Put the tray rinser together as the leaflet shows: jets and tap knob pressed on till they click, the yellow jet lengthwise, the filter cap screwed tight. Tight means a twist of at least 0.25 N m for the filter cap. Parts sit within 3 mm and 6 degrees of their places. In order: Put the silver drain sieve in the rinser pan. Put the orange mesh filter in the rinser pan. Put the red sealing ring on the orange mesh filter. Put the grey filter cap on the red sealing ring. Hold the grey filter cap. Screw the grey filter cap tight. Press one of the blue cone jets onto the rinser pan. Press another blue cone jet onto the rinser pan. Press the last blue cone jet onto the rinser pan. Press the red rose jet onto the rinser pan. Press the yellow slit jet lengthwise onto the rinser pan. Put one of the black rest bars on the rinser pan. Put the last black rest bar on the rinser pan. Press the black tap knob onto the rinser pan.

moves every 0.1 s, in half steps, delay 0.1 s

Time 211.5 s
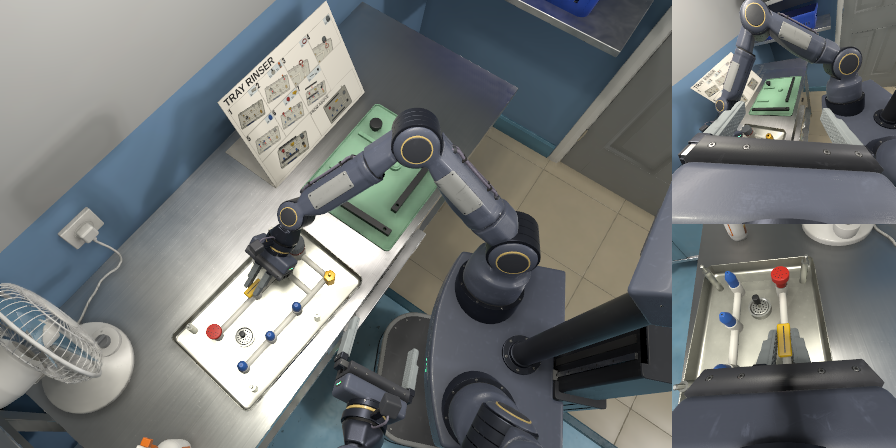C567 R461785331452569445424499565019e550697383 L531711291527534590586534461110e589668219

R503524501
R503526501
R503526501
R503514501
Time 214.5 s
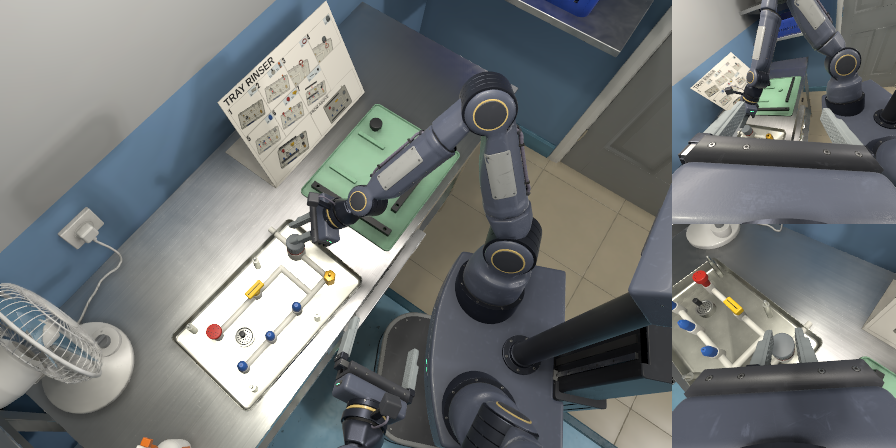C567 R486774365427568496495500600031e580678390 L531711291527533590586534461110e589668219

R558504568501538502500e521490496
R556504569501536502500
R557506570500536500500
R559514569500538500500
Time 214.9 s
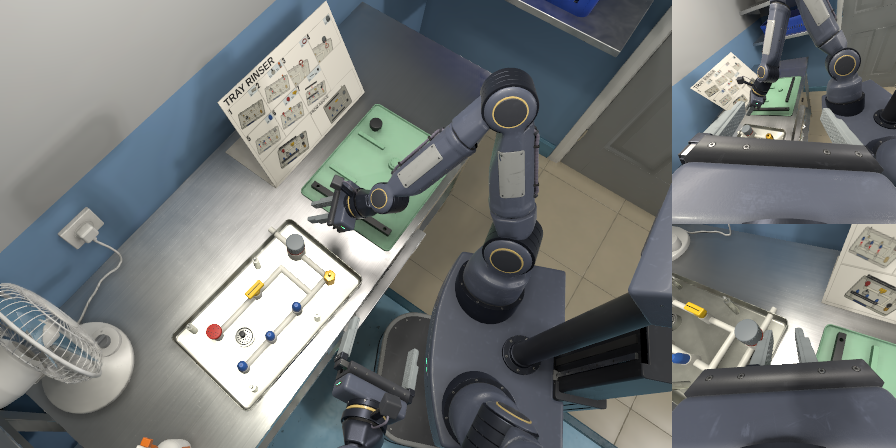C567 R497775379428567517523500597031e588675389 L531711291527533590586534461110e589668219

R560522568500538500500
R555536564500534500500
R550550556500530500500
R534558538500522500500
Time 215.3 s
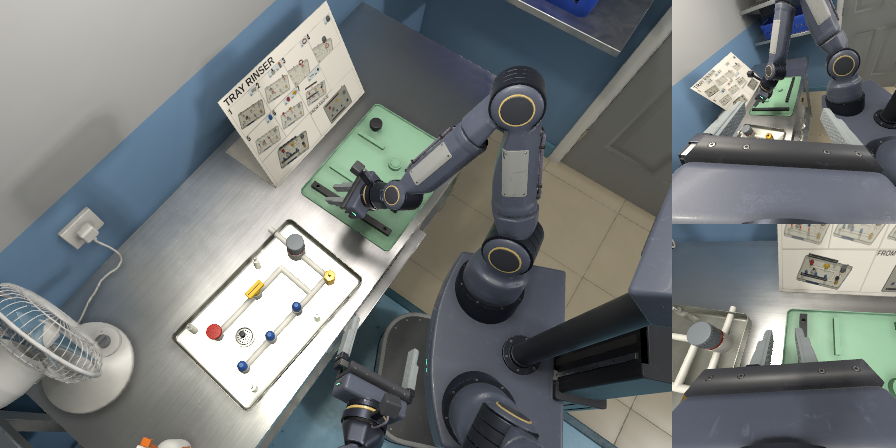C567 R510779394435567536548500588031e591675390 L531711291527533590586534461110e589668219

R518554521500512500500
R508534509
hold
hold
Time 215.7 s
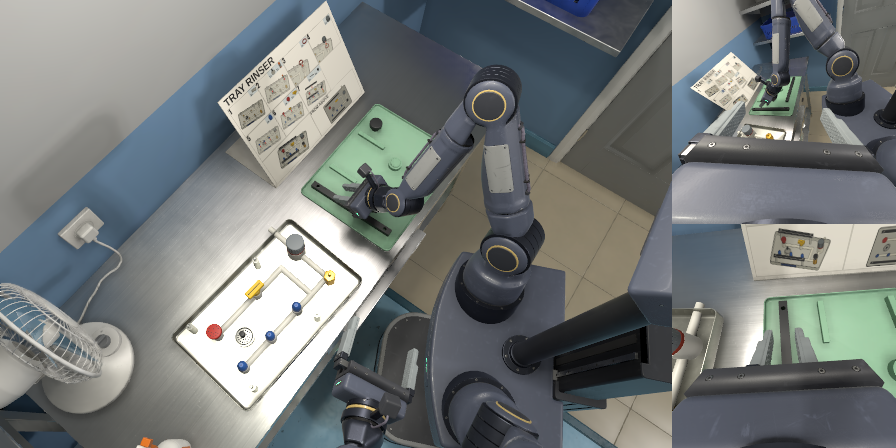C567 R514789399439567542558500582031e583682396 L531711291527534590586534461110e589668219

hold
R494514509
R485528517501500502500
R485536517
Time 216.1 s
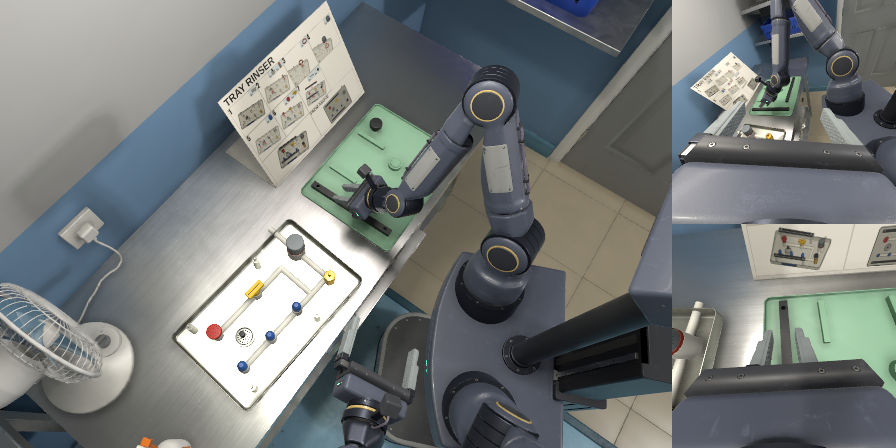C567 R513790399439567542557500582031e582683397 L531711291527533590586534461110e589668219

R489538512
R494536506
R499530503500498500469
R502518503
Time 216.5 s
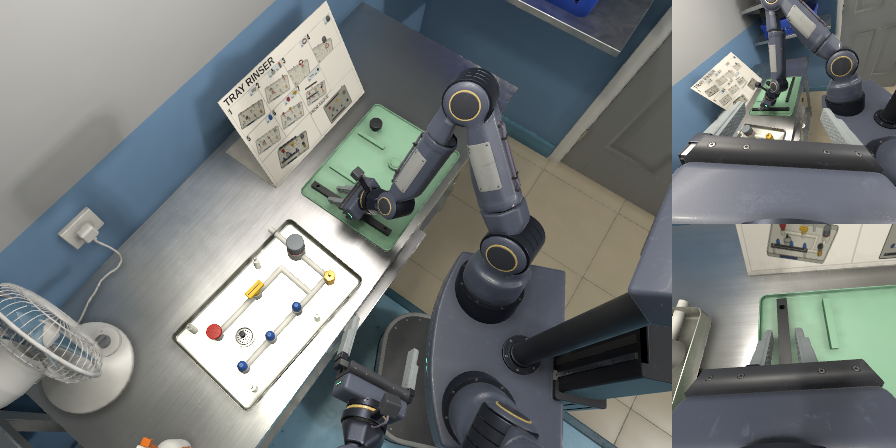C567 R510798402439567543557500582031e575690402 L531711291527534590586534461110e589668219

R504508502
R503504501
hold
hold
